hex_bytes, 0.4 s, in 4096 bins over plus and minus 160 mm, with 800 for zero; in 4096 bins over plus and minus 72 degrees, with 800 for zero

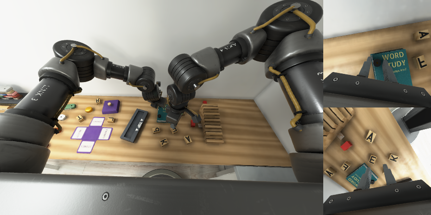R 64 464 256, 0 100 0, -49 0 -87, 34. L -9 552 438, 19 91 36, 89 0 -45, 32. Base. Camera 1394, 0 80 60, 100 0 0

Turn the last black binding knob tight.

800800800800800800B1D80E7F78287FE661806B5E800800800
